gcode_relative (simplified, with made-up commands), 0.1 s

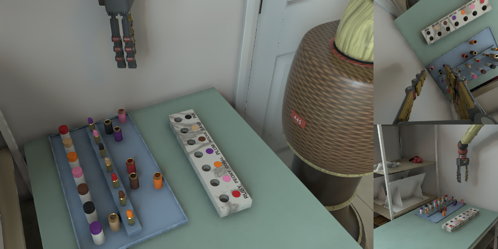R 614 -202 1034, -1 1 -100, 48 88 0, 52. Base. Camera 799 549 1480, -31 -68 -67, -91 42 0

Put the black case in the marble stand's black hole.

G91 G1 X16.9 Y-5.5 Z-14.3 A0.2 B-0.1 C-2.2 S34.0
